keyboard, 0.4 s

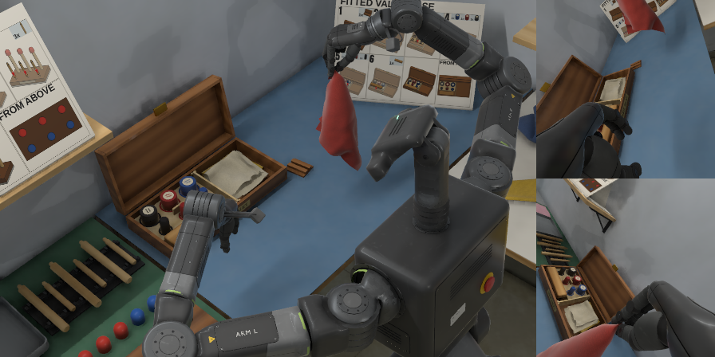R 100 1126 1541, -31 95 4, -94 -31 13, 0, tips 16 42 124, 28 49 125, 6 44 124, -10 43 56, -22 42 51. L -149 1313 1186, -1 100 -1, -14 -1 -99, 40, tips 15 -19 124, 24 -74 125, 6 -74 125, -10 -40 66, -21 -39 60. Base. Camera 1496, -3 69 72, 100 5 0

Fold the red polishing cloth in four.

-
